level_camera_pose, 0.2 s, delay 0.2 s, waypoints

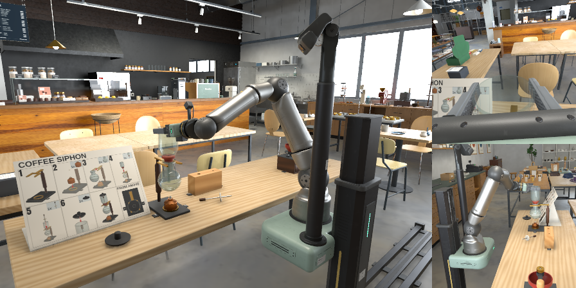R -202 179 1109, -75 13 65, 66 0 75, 79. Base. Camera 525, 0 21 98, 100 -1 0
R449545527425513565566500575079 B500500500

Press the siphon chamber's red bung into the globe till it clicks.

R449550527426513565566499575069
